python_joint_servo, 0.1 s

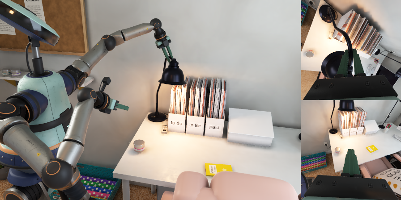R joints 69 25 -58 129 -119 67 29, 368 87 412, 33 79 -51, 93 -38 1, 0. L joints -28 118 33 50 -75 83 103, 458 657 485, 36 21 -91, 73 55 41, 13. Torso joints 391. Camera 726 -875 892, -23 89 -40, 97 25 0
right.servo_j([1.209, 0.441, -1.008, 2.257, -2.084, 1.171, 0.499])
right.gripper.move(0.000)
left.servo_j([-0.485, 2.066, 0.576, 0.865, -1.308, 1.448, 1.801])
left.gripper.move(0.013)
torso.move(0.391)

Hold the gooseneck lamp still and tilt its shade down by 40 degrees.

right.servo_j([1.213, 0.463, -0.998, 2.265, -2.060, 1.183, 0.495])
left.servo_j([-0.583, 2.132, 0.588, 0.749, -1.268, 1.426, 1.829])
left.gripper.move(0.000)
